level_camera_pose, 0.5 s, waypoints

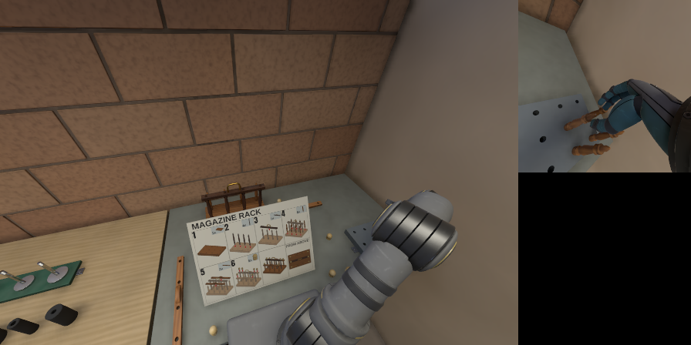R 552 551 426, 4 100 4, 69 -5 73, 27, tips 12 19 105, 20 59 105, 6 59 105. Base. Camera 720, 0 61 79, 100 0 0
R638638357504600504569495573027t500500500i500500500m500500500 B500500500

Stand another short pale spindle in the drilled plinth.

R638649357504600504569495573019t501508499i500498500m500496500
